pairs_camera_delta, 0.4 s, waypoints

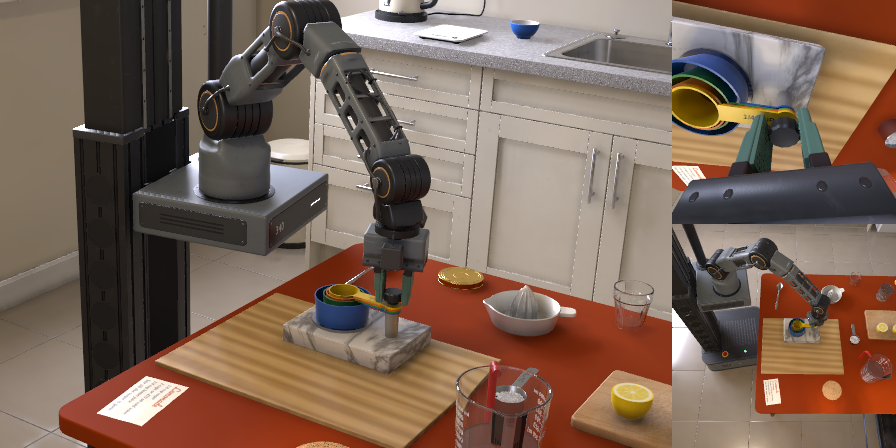R 91 108 1759, -4 94 35, 98 11 -18, 30. Base. Camera 818, 4 -94 -35

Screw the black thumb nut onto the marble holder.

position x=+0 y=+2 z=-2 rotation rx=-2.2 ry=+48.1 rz=+17.3 grip=-29 | base forward=+0 left=+0 turn_left=+0.0
